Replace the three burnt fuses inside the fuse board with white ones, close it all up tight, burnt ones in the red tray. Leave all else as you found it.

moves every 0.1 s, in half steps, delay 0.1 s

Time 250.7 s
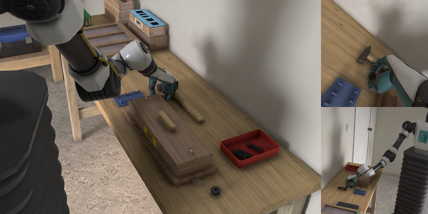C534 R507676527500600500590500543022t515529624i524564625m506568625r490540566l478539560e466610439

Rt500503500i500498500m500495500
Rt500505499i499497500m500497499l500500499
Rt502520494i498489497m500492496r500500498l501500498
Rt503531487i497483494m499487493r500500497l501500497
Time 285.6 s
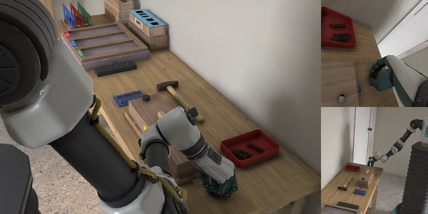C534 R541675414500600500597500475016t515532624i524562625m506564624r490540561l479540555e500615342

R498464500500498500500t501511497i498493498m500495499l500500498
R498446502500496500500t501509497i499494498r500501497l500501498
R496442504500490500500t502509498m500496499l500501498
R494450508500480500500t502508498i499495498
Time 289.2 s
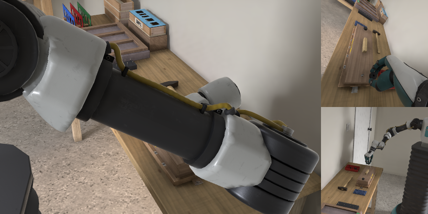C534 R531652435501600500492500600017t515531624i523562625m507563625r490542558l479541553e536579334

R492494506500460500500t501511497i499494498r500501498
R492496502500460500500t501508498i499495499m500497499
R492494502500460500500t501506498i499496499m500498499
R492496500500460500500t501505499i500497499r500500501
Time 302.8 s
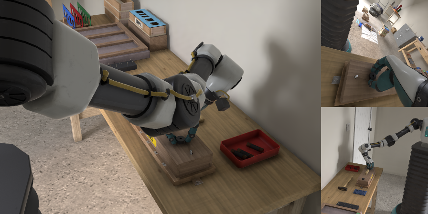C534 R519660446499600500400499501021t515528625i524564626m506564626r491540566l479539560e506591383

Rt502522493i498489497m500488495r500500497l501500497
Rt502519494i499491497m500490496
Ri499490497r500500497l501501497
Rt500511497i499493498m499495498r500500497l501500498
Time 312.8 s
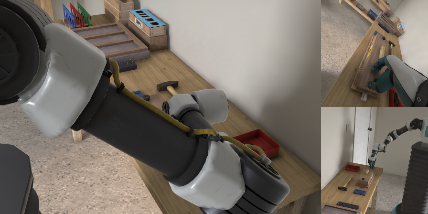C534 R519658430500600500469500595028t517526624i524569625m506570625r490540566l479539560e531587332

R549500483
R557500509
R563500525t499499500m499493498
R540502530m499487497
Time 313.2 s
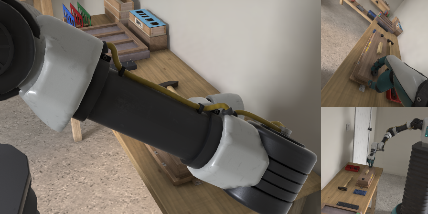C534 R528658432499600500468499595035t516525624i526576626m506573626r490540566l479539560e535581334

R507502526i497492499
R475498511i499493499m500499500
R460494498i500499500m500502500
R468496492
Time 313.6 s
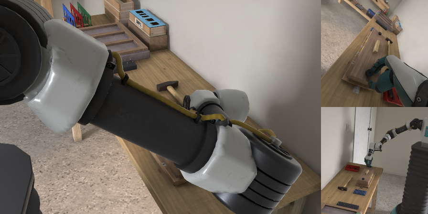C534 R526659434500600500469500595029t515524624i524568625m506569625r490540566l479539560e531587335

hold
hold
hold
hold
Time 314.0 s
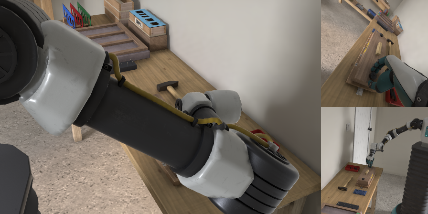C534 R525659434500600500469500595030t515524624i524569625m506569625r490540566l479539560e531587335

R496496500
R496496502
hold
hold
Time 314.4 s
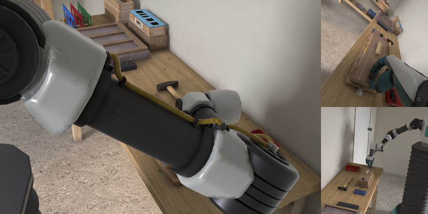C534 R525659434500600500469500595030t515524624i524569625m506570625r490540566l479539560e531588335

hold
R472498491
R451498483
R465498474
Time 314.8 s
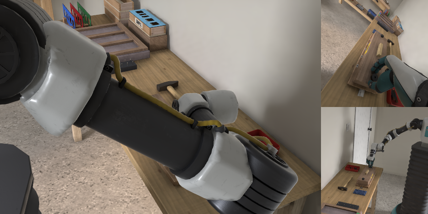C534 R520659433500600500469500595030t515524624i524569625m506570625r490540566l479539560e530589333

R495496472
R529498482
R550498499
R559498517
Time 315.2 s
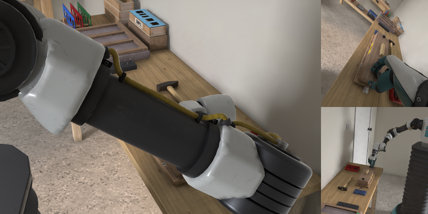C534 R525658430499600500468499595035t515524624i524569625m508579627r490540566l479539560e534582332

R560500529m498491499
R534502542m498490498
R497500548i498493499m499497500
R458496534m500501500
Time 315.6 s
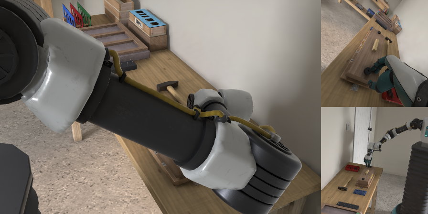C534 R531659438499600500469500595029t515524624i524569625m506568625r490540566l479539560e530589339

R438494509i500499500
R437496485i500501500
R440496469t508504500
R466496454t513511500
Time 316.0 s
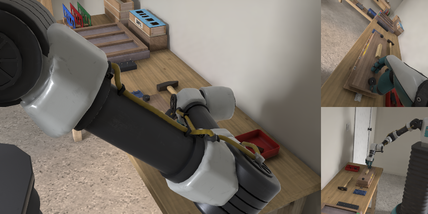C534 R520659436500600500469500595035t512519625i523569625m506570625r490540566l479539560e527593335

R503498448
R534500466t501502500
R554498491t499499500
R559498517
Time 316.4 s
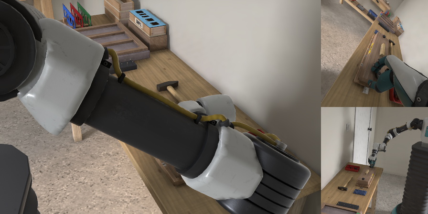C534 R523659429499600501468499595033t516525624i523570625m508577627r490540566l479539560e534582332

R558500531m498491498
R532502542i499496499m499489497
R497500548t499500500i499493499m500497499
R460496534i500498500m500500501
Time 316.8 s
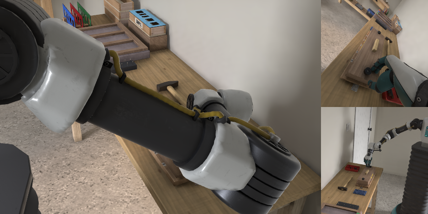C534 R531660438499600500469500595029t516524624i524569625m506568624r490540566l479539560e530589339

R440494509m500502501
R435496483
R440496469t508504500
R464496454t514510500
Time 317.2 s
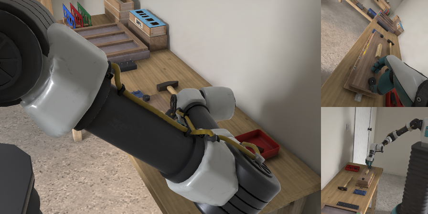C534 R518659435500600500469500595032t514522624i524569625m506570625r490540566l479539560e527593335

R501498448
R534500466t501501500
R554498493t498499500
R559498517
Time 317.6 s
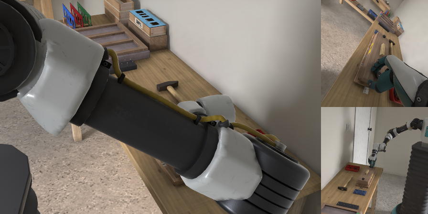C534 R523659430499600501468499595033t516525624i524569625m508577627r490540566l479539560e534583332

R557500527m498491498
R530500529m499490497
R495498522i498493499m500497499
R468494508m500501500
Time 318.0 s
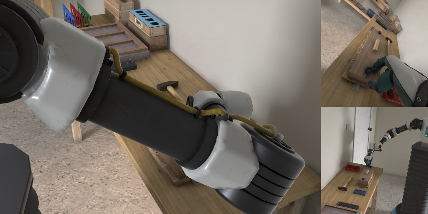C534 R530659435499600500469500595029t515524624i524569625m506568624r490540566l479539560e532586336

R460492496
R474494493i500501500m500501501
Ri500501500
R498498500
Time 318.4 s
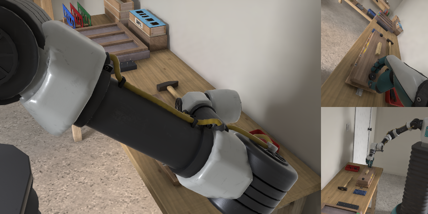C534 R525659434500600500469500595030t515524624i524569625m506569625r490540566l479539560e531588335

R498498500
Rt500504500i500496500m500495500
R498498500500502500500
R498498500500504500500i500495500m500494500
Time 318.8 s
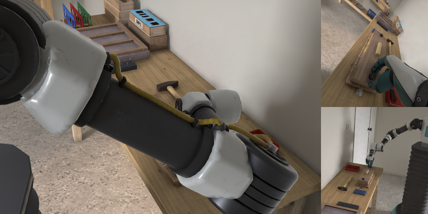C534 R525659434500600500470500595023t515527624i524566625m506565626r490540566l479539560e531588335

R496500500500504500500t500503500i500496500
R496500500500508498500t500503500i500497500
R498498500500530500500m500497499
R498498498500554500500t501513496i499494498m500493497r500501498l500501498
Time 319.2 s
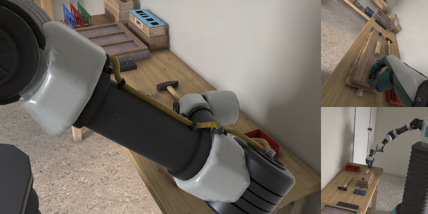C534 R525659434500600500485500599019t514529624i524563625m506562625r490540566l479539560e529590334

R498498498500568500500t503523492i498490496m499488495r500500497l501500497
R496498500500580500500t504526490i498488495m499487494r500500497l501500497
R496498500500590498500i498487495m499486494r500500497l501500497
R496496502500598498500t504523492i498487496m500488495r500500497
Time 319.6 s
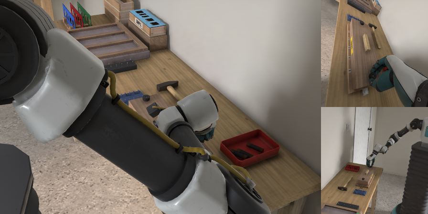C534 R525659434499600500536501593015t514531623i523562625m505561625r490540562l479539556e518602331

R498496502500600498500t504522492r500500497l500500498
R498498500500602500500t504520493i498488497m500490496r500500497l500500498
R498498500500604500500t503517495i499491498m500492497l500500498
R496498500498602500500t502513496i499493498m500493497r500501498l500501498
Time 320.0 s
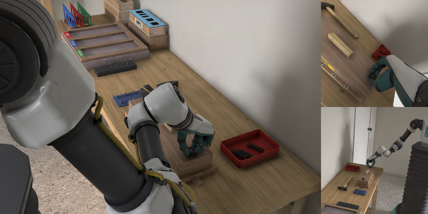C534 R525659434499600501593501536016t515531624i524562626m506561625r490540558l479539553e499615342

R496498500498596498500t502510497i499495498m500495498
R496498502498564498500t502507499i499496499m500496499r500501498l500501499
Rt502506499m500497499r499501499l500501499
R496496500498506500500t502510497i499494498m500495498
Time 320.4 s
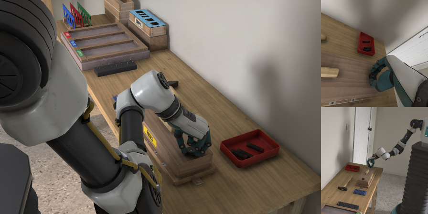C534 R525659434500600501600500499017t514530624i523563626m506561626r490541557l478541552e490617354

Rt503509498r500502499l500501499
Rt502507498i499496498m500496498
R498498500500502500500t502508498i499494498m500495498
R498498500500530502500t503511497i499493498m500494498
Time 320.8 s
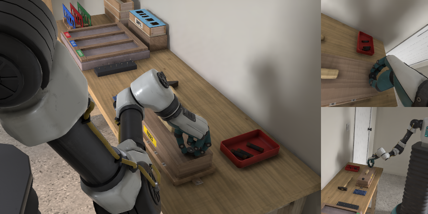C534 R525659434500600500600500497017t514530624i523563625m506561625r490543556l478542551e489617355

R498498500500560502500t503515496i499491498m500492497
R496498500500550500500
R496496500500522498500r499500500
Rt503512497i499493498m500494498
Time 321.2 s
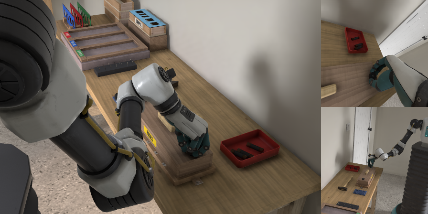C534 R525659434500600500595500468016t515531624i524563625m506561625r490543556l478542551e486615363

Rt503509498i499494498m500495498
R498498500t502506498i499496498m500496498
Rt500503499i499498499m500498499
R498498500500492500500t500499500i500501500m500501500
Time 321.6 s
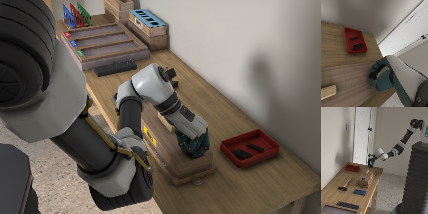C534 R525659434500600500595500468017t515530624i524563625m506561625r490543556l478542551e486615363

R498498500500460500500t500498500i500503500m500503500
R498498500500426500500t500495500i500505500m500505500
R498496498500408500500t500494500i500506500m500508500r500499502l500499501
R500496498500402500500t500496500i500504500m500507499r500498506l501498505
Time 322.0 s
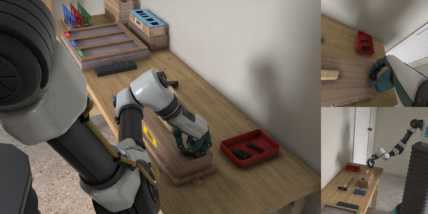C534 R525659435500600500598500522030t514524624i524569625m506569626r490542557l478541552e491617351

R500496498500402500500m500503499r500499504l500499504
R498498498500402500500m501500500r500499503l501498504
R498498500500402500500r501498504l501499504
R498496500500402502500l501499504
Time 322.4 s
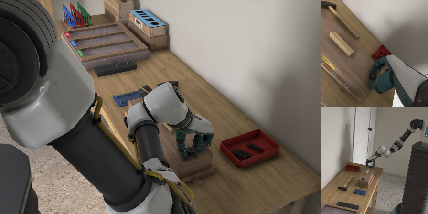C534 R525660434500600499559501581032t514524624i524570625m507570625r490540563l479539558e508610335

R498496500500404502500r500500502
R498496500500406502500r500500502
R498496500502414502500r500501501
R500496500502426502500r500501501
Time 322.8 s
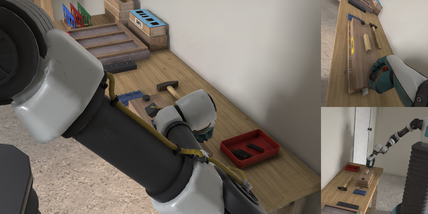C534 R525659434500600500497500600032t514524624i524570625m507570625r491540565l479539559e525595331

R500496500500436502500
R500496500500458500500
hold
hold
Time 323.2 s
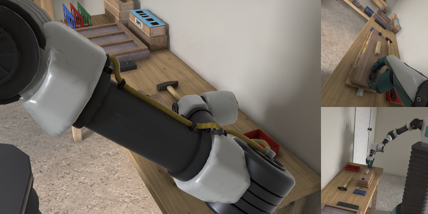C534 R525659434500600500472500596032t514524624i524570625m507570625r490540566l479539559e530589334

R498496500500500502500
hold
hold
R500498500500502498500t501503500i500497500m500496500
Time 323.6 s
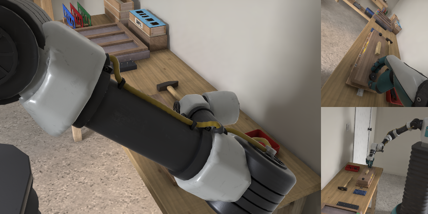C534 R525659434499600500472500596032t514524624i524570625m507570625r490540566l479539559e530588334

R498498500498504498500t501504500i500496500m500495500
R496498500498504500500i500496500m500495500
R498496500500510500500t500503500i500496500m500495500
R498496500500532500500t500503500i500496500
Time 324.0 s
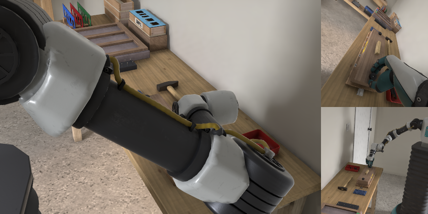C534 R525659434500600499479501598022t515527624i524565625m507563625r490540566l479539559e529589334

R498498500500554500500t500507499m499497499
R496498500500570500500t502519494i498493497m499492496r500500498l500501498
R496498498500582500500t504531488i498487495m499486493r500500497l501500497
R496496500500590498500t505530487i498487495m499485492l501500497
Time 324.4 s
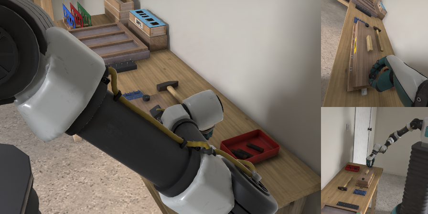C534 R525659434499600499524501597016t515531623i523562624m506563625r490540564l479539558e521599331

R496496502500592498500t505531487i498484495m499482492r500500497l501500497
R498496502500594498500t504529488r500500497
R498496502500594498500t504527489i497486495m500485494l500500498
R498496502500594498500t503524491i497489496m501489495r499500497l500500498
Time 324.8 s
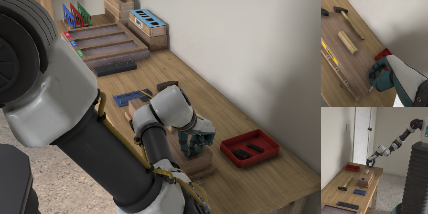C534 R525659434499600500580501560014t514532624i524561625m505560624r491540560l479539555e503613338

R498496502500594500500t503517494i498493497m501493497l500500498
R496496500500580500500t502512496i499495498m501495498r500501497l500501498
R496496500498544498500t502508498i499497499m501497499r500501498
Rt502506499i499497499l500501499
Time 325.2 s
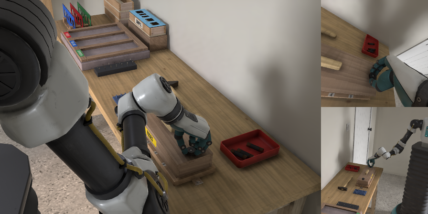C534 R525659434500600500599500511016t514531624i524562625m506562625r490541557l479540552e491617350

Rt502508498i498495499m500494498r500501499l500501499
R498496500500500500500t502507498i498496499m500495498
R498498500500514500500t503508498r500501499l500501499
R498498500500546500500r499502499
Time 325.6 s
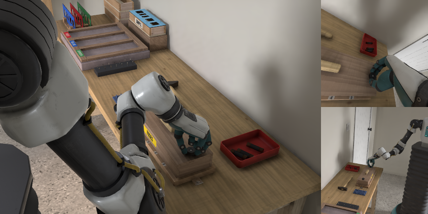C534 R525659434500600500600500503017t514530624i524562625m506562625r490542556l478542551e490617352

R498498500500560500500t503510497i499495498m500494498
R498496500500538500500t502512497i499494498
R498496500t503514496i499493498m500493497
R498496500500502500500t503517495i498491497m500491496
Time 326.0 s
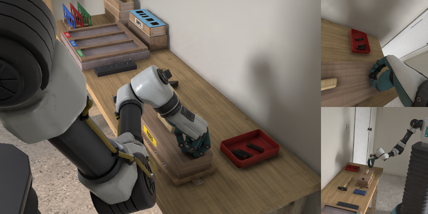C534 R525659434500600500598500480016t514531624i524562625m506562625r490543556l478542551e487616359

hold
Rt504515496i498492498m500492497
Rt502508498i499496499m500495499
R498496500500498500500t500501500i500499500m500499500
R498498500500482500500t500498500i500502500m500501500
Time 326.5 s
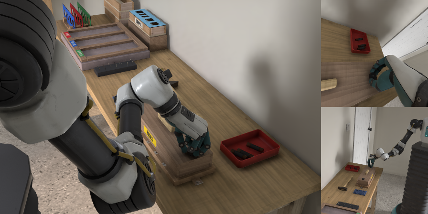C534 R525659434500600500598500479016t514531624i524562625m506562625r490543556l478542551e487616360

R498498500500446500500t500496500i500504500m500504500
R498498498500414500500t501495500i500506500m500507500r500499501l500499501
R500498498500404500500t501495500i500505500m501506499r500499502
R500496498500402500500t501497500r500498506l500499504
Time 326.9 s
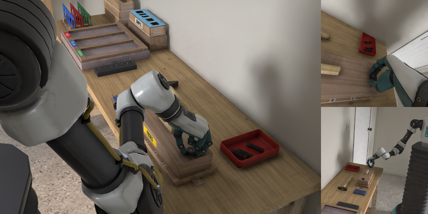C534 R525659434500600500597500523026t514526624i524567625m506568625r490543556l478541551e495616346

R498496498500400500500m500501500r500499504l501497505
R496498498500402500500i500501500r500499507l501499506
R496498498500402502500
R498496500500406502500r500499503l500501503
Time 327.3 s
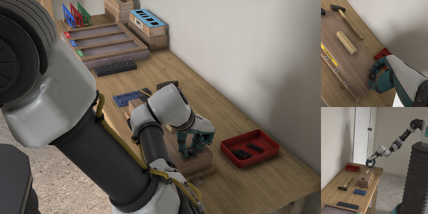C534 R525660434500600499550501587031t515524624i524570625m506570625r490541564l478539558e513606333

R500496500502410502500r500500502
R498496500502416502500r500500501l501500501
R498496500500426502500
R500496500500430500500
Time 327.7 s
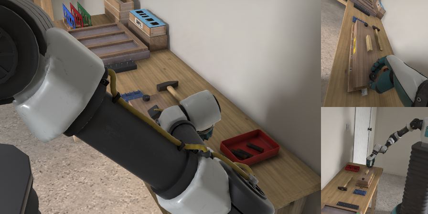C534 R525659434500600500497500600031t515524624i524570625m506570625r490540566l479540559e527592332

R502498500500438500500
R500496500500460502500
hold
hold
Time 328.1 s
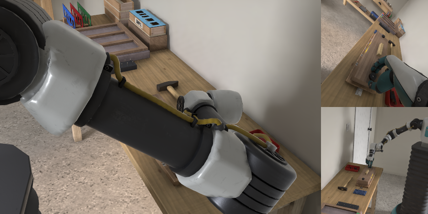C534 R525659434500600500461500592031t515524624i524570625m506570625r490540566l479540559e531587336

R498496500
Rt500504500i500496500m500496500
Rm500495500
R498498500500502500500t500504500i500496500m500495500
R498498500500504498500t500503500i500496500m500496500
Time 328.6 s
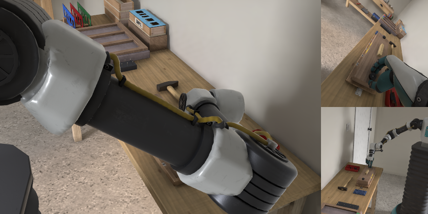C534 R525659434500600500461500592024t515527624i524566625m506566625r490540566l479540559e531587336

R498498500500508498500t500499500i499500500m501500500
R496498500500528500500t501507498i499497499m500497498r500500499l500500499
R496498500500550500500t502519494i499492497m500492496r500500497l500500498
R496496498500562500500t504531488i498486495m499487494l500500497
